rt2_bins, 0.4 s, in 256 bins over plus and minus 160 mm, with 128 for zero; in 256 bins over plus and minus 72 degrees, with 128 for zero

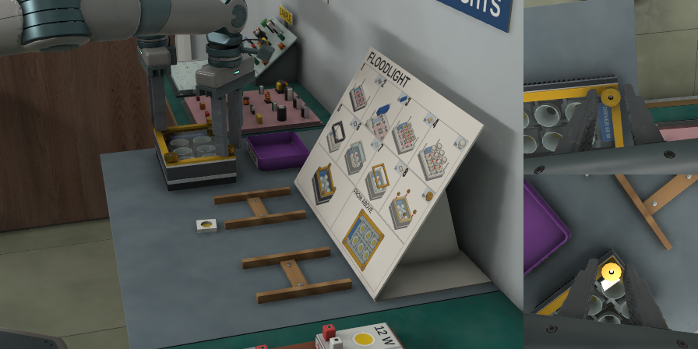R 662 114 78, 0 0 -100, -29 -96 0, 35. L 477 204 79, 0 0 -100, -54 84 0, 35. Base. Camera 1112 -1188 657, -26 87 -42, 96 27 -2

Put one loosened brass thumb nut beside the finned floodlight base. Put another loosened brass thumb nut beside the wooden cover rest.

0 128 128 128 128 128 45 185 128 128 128 128 128 45 186 128 128 128
